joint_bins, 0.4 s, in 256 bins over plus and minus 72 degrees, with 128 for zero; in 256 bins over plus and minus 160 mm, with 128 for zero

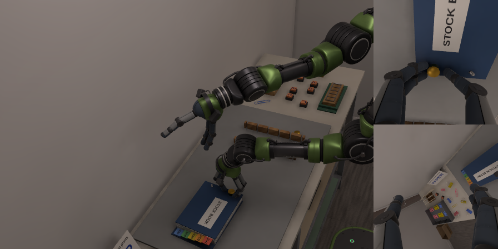R joints -56 59 36 -27 -18 -158, 610 484 430, 47 42 -78, -47 -62 -62, 126, tips 0 -75 145, 12 74 147, -12 74 146. L joints 14 8 76 14 -48 157, 562 320 65, -3 0 -100, 100 -6 -3, 30, tips 0 24 146, 12 -23 146, -12 -24 147. Torso joints 827. Base. Camera 97 1275 1243, 42 -65 -63, -88 -47 -10

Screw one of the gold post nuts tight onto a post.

128 128 128 128 128 128 255 128 128 128 128 128 128 128 128 128 128 129 127 128 128 128 33 128 120 128 128 131 129 128 135 128 128 128 128 128
